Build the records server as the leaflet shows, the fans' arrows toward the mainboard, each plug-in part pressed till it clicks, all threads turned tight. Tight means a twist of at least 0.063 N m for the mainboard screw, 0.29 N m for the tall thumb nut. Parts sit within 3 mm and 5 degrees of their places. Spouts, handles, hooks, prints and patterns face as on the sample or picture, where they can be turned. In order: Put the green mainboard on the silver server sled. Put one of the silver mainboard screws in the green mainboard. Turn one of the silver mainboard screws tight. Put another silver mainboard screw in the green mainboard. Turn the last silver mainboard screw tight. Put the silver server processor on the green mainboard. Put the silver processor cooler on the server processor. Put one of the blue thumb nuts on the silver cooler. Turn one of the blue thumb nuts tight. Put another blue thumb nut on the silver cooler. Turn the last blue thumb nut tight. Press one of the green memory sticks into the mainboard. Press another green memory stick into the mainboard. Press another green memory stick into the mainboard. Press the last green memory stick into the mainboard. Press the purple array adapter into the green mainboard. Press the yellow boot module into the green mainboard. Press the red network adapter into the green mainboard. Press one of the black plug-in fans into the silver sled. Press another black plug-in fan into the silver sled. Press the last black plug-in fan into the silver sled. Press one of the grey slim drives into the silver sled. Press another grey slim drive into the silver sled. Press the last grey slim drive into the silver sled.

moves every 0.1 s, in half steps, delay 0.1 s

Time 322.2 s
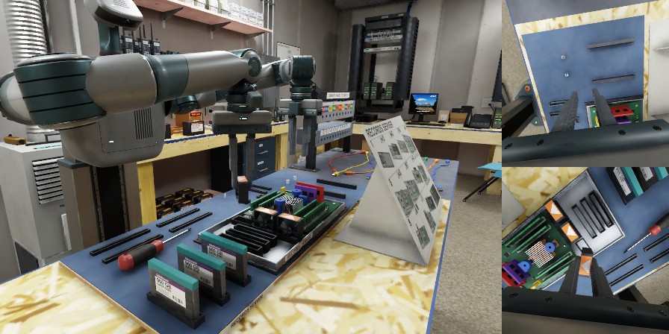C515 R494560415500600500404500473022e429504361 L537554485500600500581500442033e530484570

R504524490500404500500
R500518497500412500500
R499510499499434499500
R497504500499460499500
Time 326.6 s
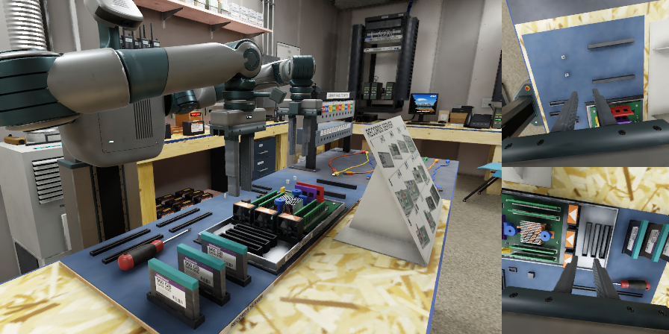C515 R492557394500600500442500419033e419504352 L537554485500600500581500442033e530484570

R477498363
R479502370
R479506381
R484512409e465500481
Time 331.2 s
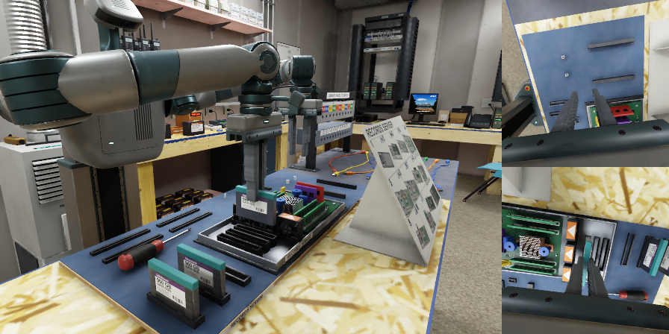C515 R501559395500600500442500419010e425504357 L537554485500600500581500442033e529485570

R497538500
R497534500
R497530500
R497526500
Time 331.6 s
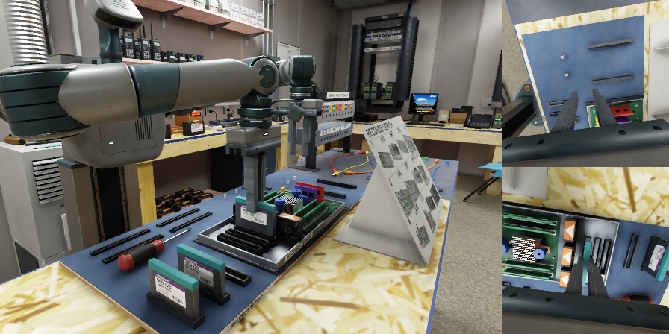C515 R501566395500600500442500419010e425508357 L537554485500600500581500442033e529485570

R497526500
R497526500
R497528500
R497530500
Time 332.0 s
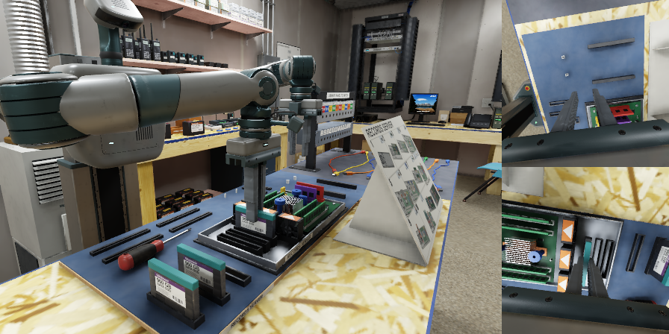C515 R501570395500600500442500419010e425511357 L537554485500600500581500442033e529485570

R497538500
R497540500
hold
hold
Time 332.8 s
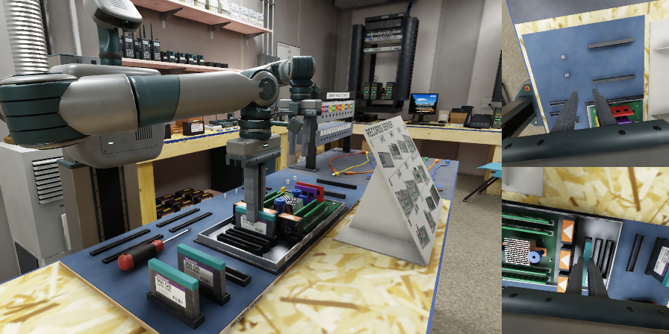C515 R501571395500600500442500419010e425511357 L537554485500600500581500442033e530485569

R497494500
hold
hold
hold
R497496500500500500510
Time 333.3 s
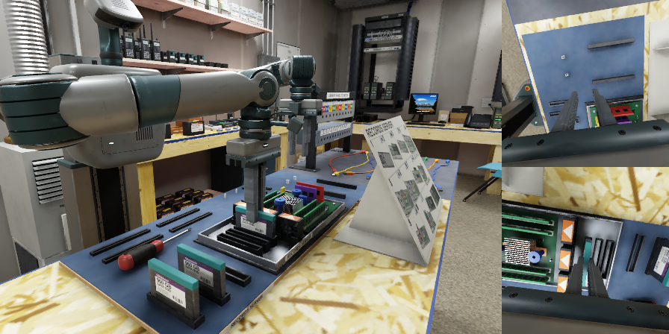C515 R501571395500600500442500419010e425511357 L537554485500600500581500442033e529485570

R497498500500500500506
hold
R497498500
R497486500
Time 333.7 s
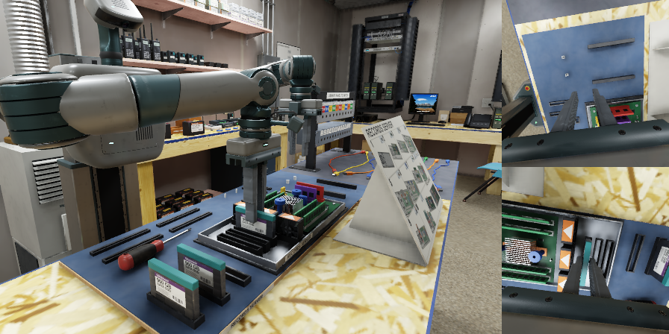C515 R501570395500600500442500419016e425510357 L537554485500600500581500442033e529485570

R497468500
R497434500
R494410494
R478414466
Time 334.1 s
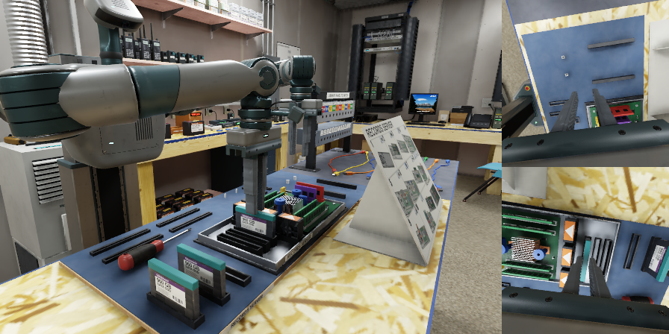C515 R501564395500600500442500419016e425508357 L537554485500600500581500442033e529485570

R461438432
R444474400
R439498383 L497498497500500500500
R436514378
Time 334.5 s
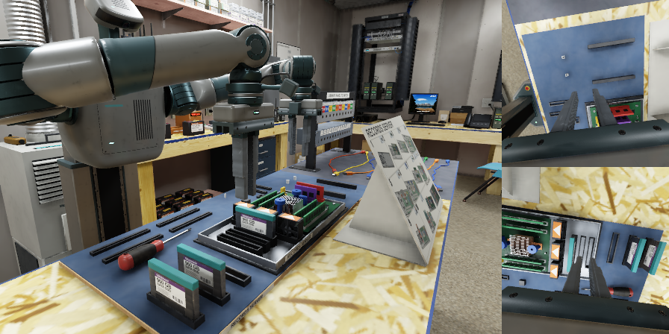C515 R495554383500600500442500419016e419502352 L537554485500600500581500442033e529485570

R436520378 L497498500
R439520383
R443518393
R454514416
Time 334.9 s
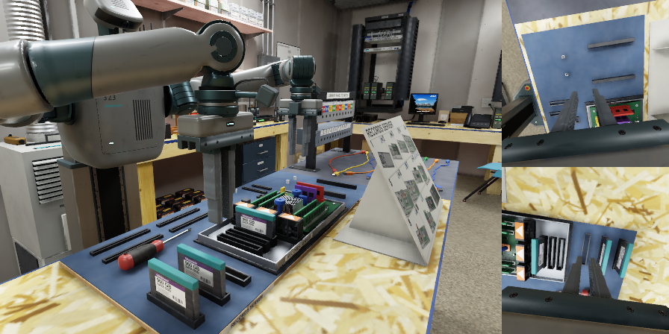C515 R484558360500600501442500418016e402505342 L537554485500600500581500442033e529485570

R467510440
R481506469
hold
hold
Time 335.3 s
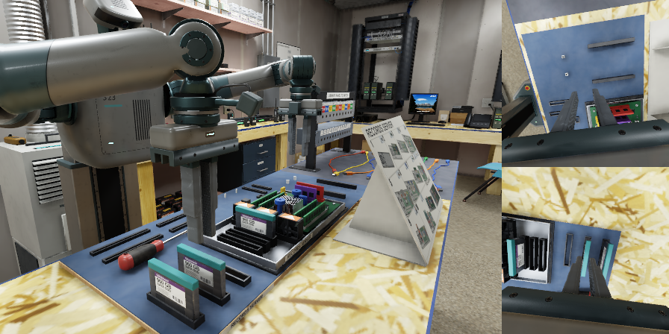C515 R480559353500600501442500418016e397506340 L537554485500600500581500442033e529485570

R497498500
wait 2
R494514503
R491532506
R491546506
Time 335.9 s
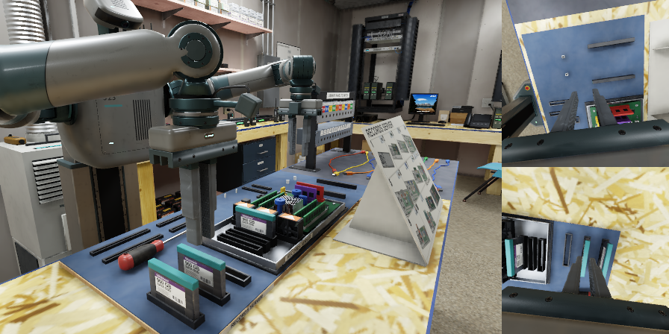C515 R479561353500600500442500419016e396506340 L537554485500600500581500442033e529485570

R493550504e494520497
R494546503e493520499
R496538501
R497524500
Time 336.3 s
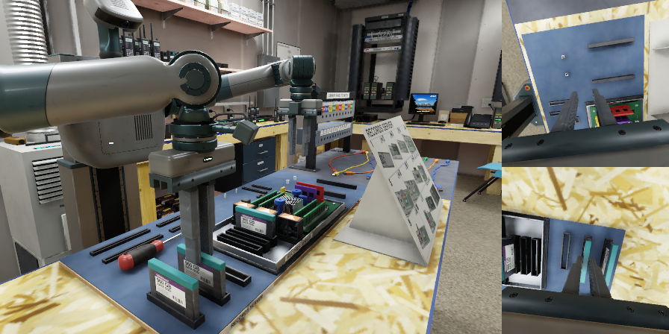C515 R478569354500600500442500418016e395510339 L537554485500600500581500442033e529485570

hold
hold
hold
hold
R499498501499500499484
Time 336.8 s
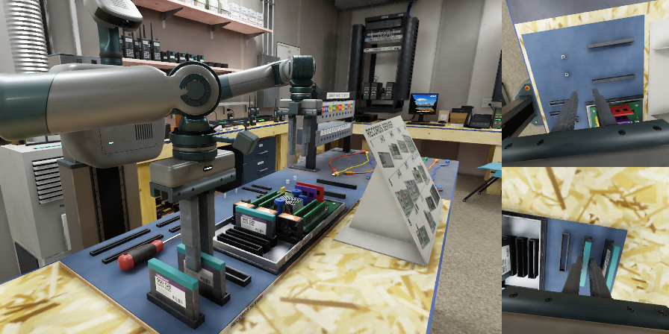C515 R478571353500600500442500419016e395511339 L537554485500600500581500442033e529485570

hold
hold
R497498500
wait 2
R497488500
R497472500
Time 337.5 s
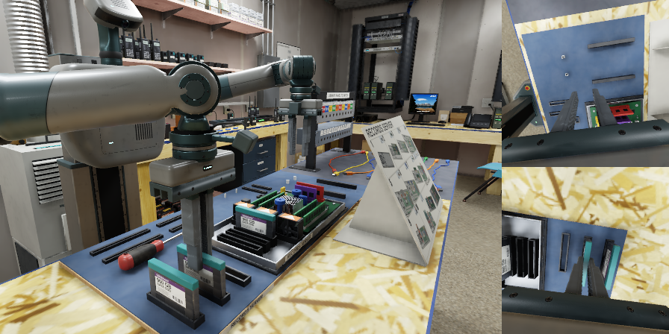C515 R479571353500600500442500419010e395511339 L537554485500600500581500442033e529485570

R500438506
R504402516
R518388541
R536400577
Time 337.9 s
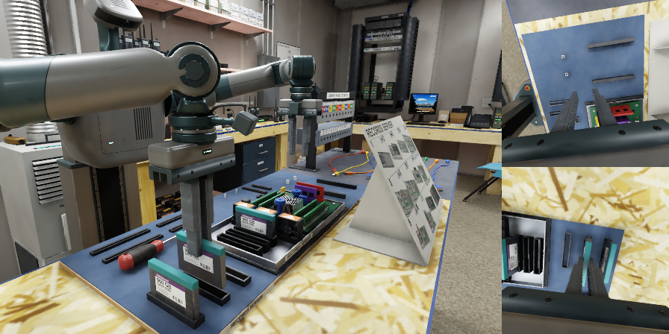C515 R479560355501600500442500419010e397504340 L537554485500600500581500442033e529485570

R553434608
R564464628
R567496634
R564522628
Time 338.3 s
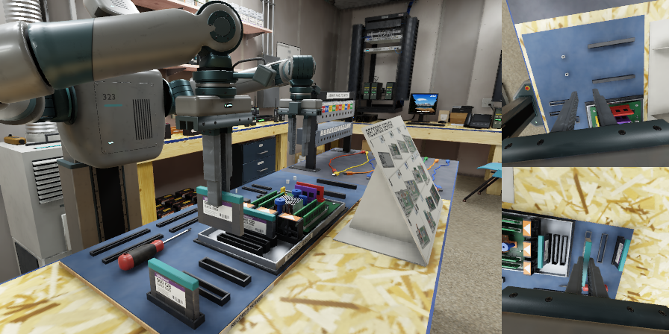C515 R488550373500600499442499419010e411499348 L537554485500600500581500442033e530485570

R548542601
R529550564
R511542528
R501526510
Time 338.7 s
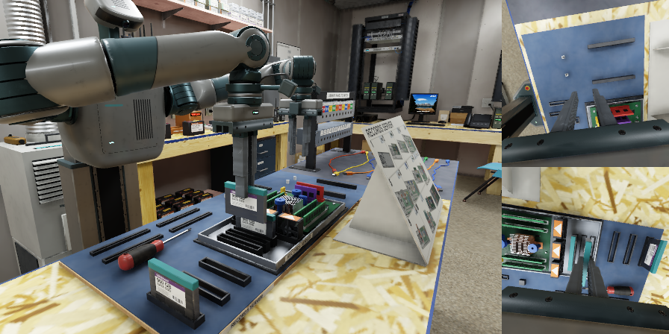C515 R496557389500600499442499419010e420503353 L537554485500600500581500442033e530485570

hold
hold
R497498500
hold
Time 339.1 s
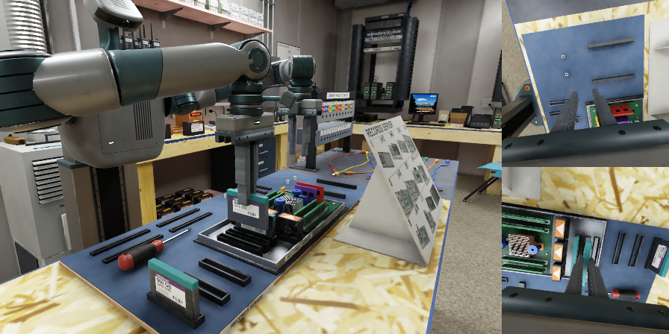C515 R497559389500600500442500419010e420504353 L537554485500600500581500442033e530485570

hold
hold
R496498499
R496498499
hold
R496498499
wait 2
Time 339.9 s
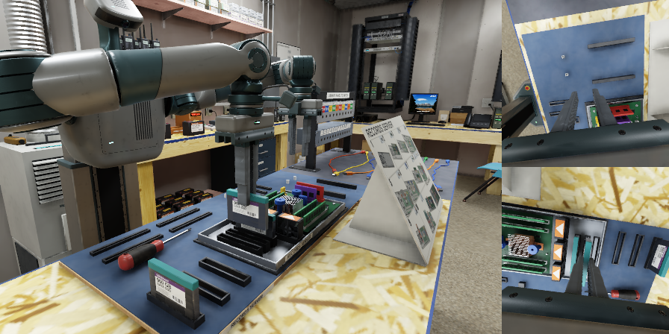C515 R497559389500600500442500419010e420504353 L537554485500600500581500442033e530485570

hold
R497512500
R497526500
R497536500
R499536499
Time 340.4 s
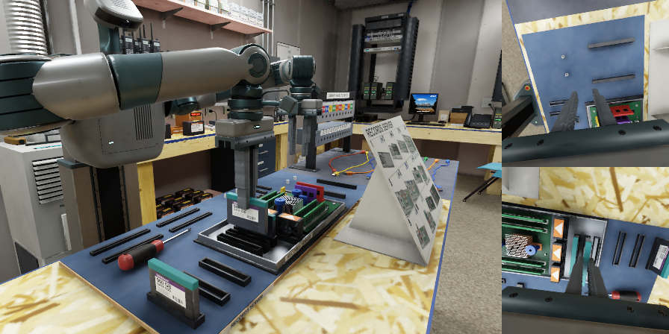C515 R496562389500600500442500419010e420505353 L537554485500600500581500442033e530485570

R497532500
R497530500
R497528500
R497528500
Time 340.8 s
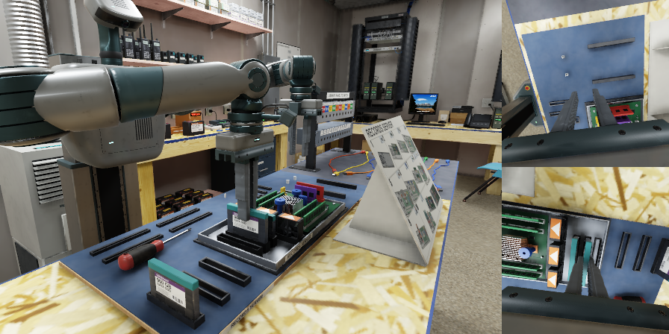C515 R497568389500600500442500418010e420509353 L537554485500600500581500442033e530485570

R497526500
R497528500
R497532500
R497540500
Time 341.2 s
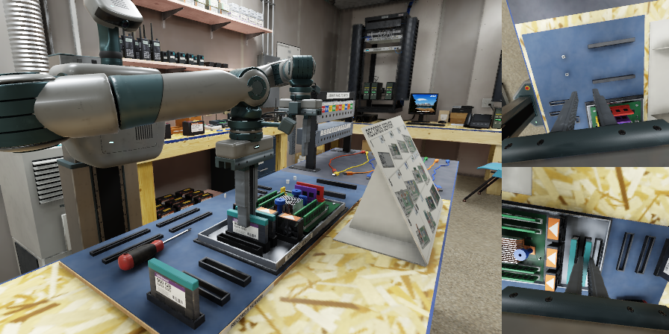C515 R497570389501600499442500419010e420511353 L537554485500600500581500442033e530484570

hold
hold
hold
R496522499
R496506499
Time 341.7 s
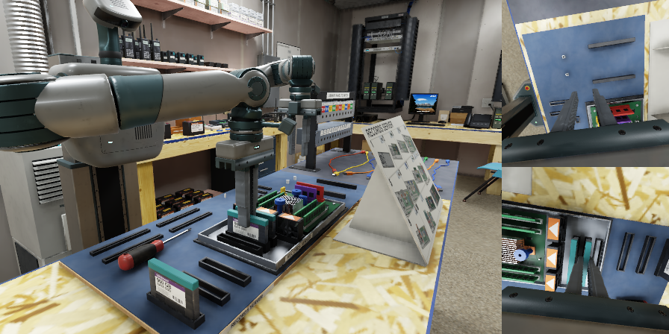C515 R497571389501600500442500419010e420511353 L537554485500600500581500442033e530485569

R496498499
R496494499
hold
hold
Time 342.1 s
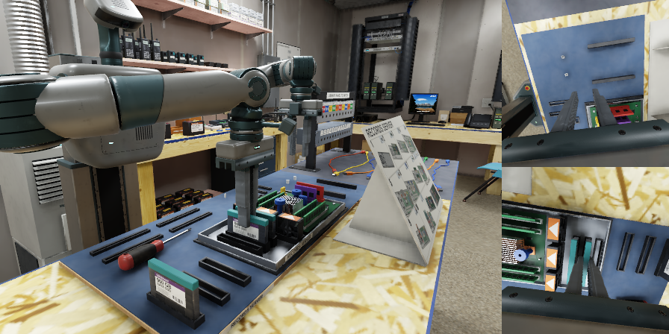C515 R497571389500600500442500419010e420511353 L537554485500600500581500442033e530485569

hold
hold
R496496499500500500510
R496498499500500500506
R497498500
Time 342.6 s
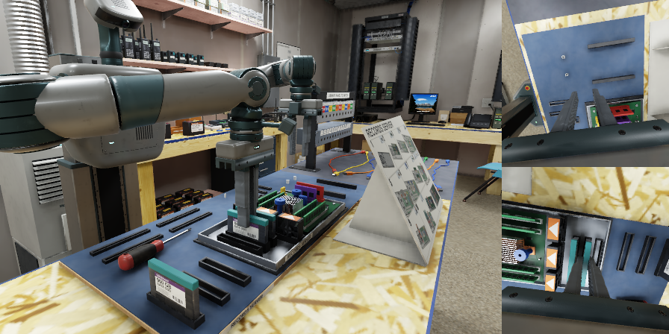C515 R497570389500600500442500419020e420511353 L537554485500600500581500442033e530485570

R499496501
R499482501
R497462500
R494428497
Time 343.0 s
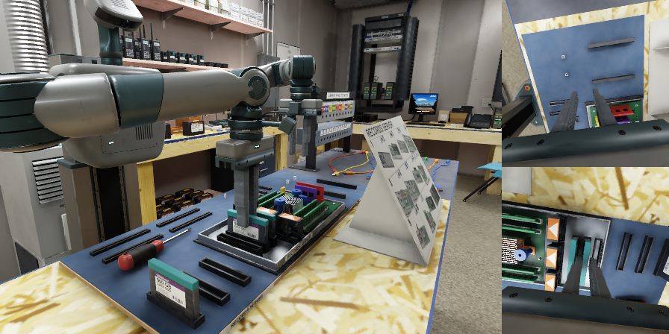C515 R497570389500600500442500419016e420511353 L537554485500600500581500442033e530485570

R490404487
R472418452
R450450412
R435488382
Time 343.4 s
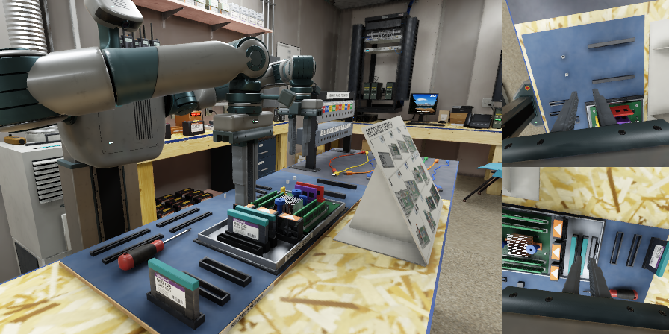C515 R495557387501600499442500418016e418503352 L537554485500600500581500442033e530485570

R428504369e411502450
R428514369
R428514372
R431514375
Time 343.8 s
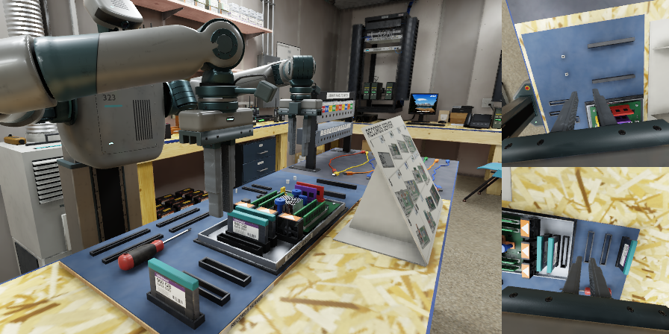C515 R484556366500600500442500419016e403503343 L537554485500600500581500442033e529485570

R435514382
R447512406
R461508435
R478504466
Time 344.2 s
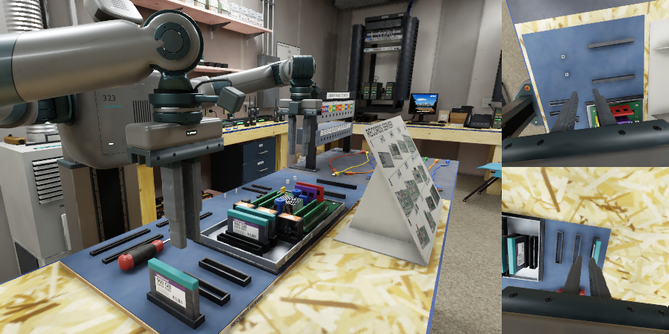C515 R474558346501600500442501419016e390505337 L537554485500600500581500442033e529485570

hold
hold
hold
hold
